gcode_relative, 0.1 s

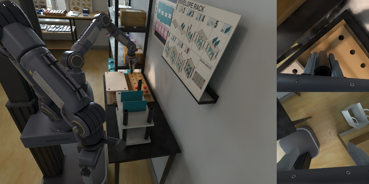R 208 -449 242, 0 0 -100, -33 -94 0, 110. L 502 520 91, 12 12 -98, 72 -70 0, 24. Base. Camera 250 -751 772, 21 78 -59, 98 -19 9

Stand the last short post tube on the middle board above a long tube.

T2 G91 G1 X-1.7 Y-4.3 Z18.2 A0.0 B0.0 C-0.5 S0.0
